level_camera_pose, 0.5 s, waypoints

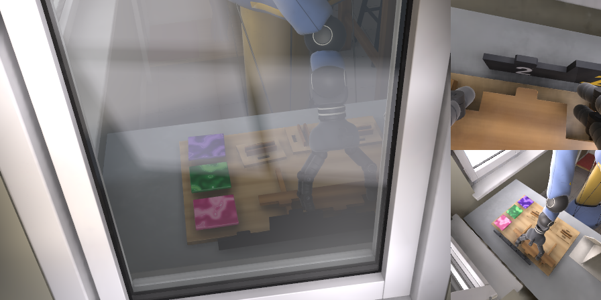R 178 902 966, 4 87 -49, -98 -6 -19, 128, tips 0 -76 176, 15 74 178, -15 74 178. Base. Camera 957, -5 61 79, 100 9 0
R545726491504587451402494481128t500500500i500500500m500500500 B500500500

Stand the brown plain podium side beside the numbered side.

R544729492504587450402494480127i500499501m500500501
